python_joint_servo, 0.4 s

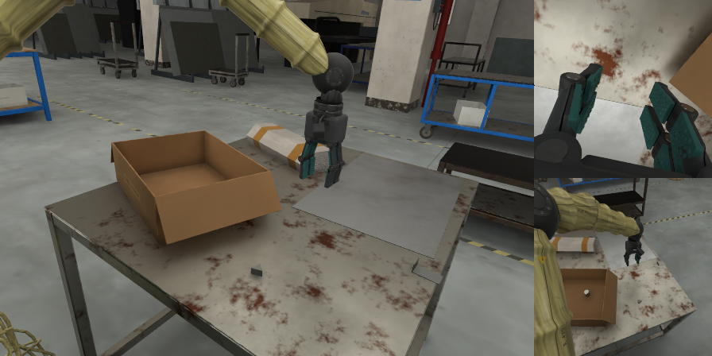R joints 132 1 -43 93 -143 55 126, 718 -579 978, 0 0 -100, 3 100 0, 56. Torso joints 588. Camera 23 -912 1304, 75 52 -41, 59 -80 5
arm.servo_j([2.307, 0.016, -0.743, 1.615, -2.490, 0.953, 2.193])
arm.gripper.move(0.056)
torso.move(0.588)

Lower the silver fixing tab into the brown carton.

arm.servo_j([2.192, 0.145, -0.821, 1.419, -2.458, 1.021, 2.129])
torso.move(0.589)
